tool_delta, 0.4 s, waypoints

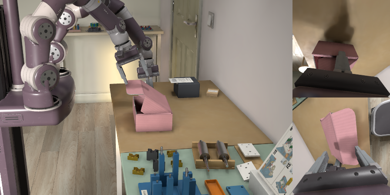R -39 453 1484, 36 93 2, -93 37 -6, 84. L 25 561 1587, 15 95 -25, 99 -13 11, 0. Base. Camera 646, 0 34 94, 100 -1 0

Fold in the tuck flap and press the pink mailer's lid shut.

R502499507498500499497 L502495513502501500500 B500500500
